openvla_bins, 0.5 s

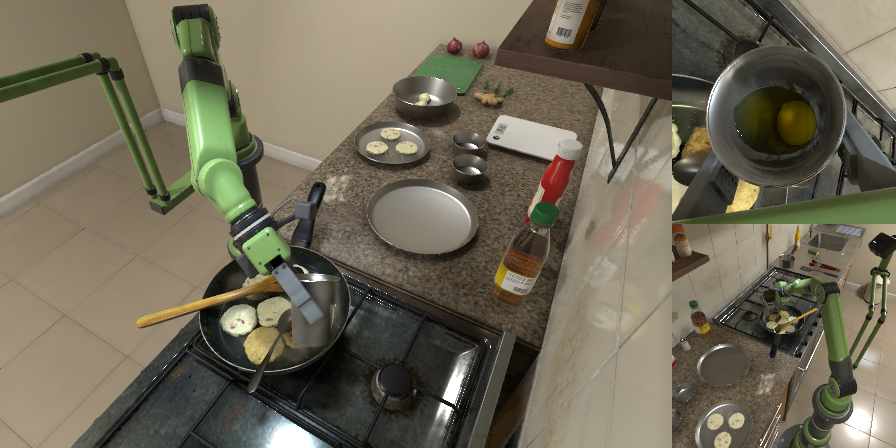R -32 128 606, 58 81 8, 11 2 -99, 64. Camera 1561, -1 -71 -70

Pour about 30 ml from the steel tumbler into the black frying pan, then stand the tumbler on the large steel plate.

146 93 142 192 131 125 114
